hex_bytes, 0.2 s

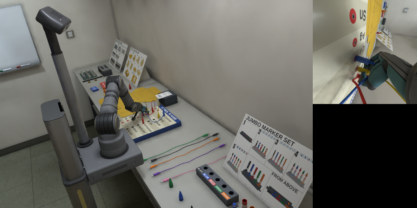R -188 924 1734, 72 64 27, -35 -1 94, 2, tips 13 29 90, 15 48 92, 6 38 53. Base. Camera 981, -6 45 89, 99 14 0

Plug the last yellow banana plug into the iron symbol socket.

80B80080F727802733FF7800800800800800800800800800800800800
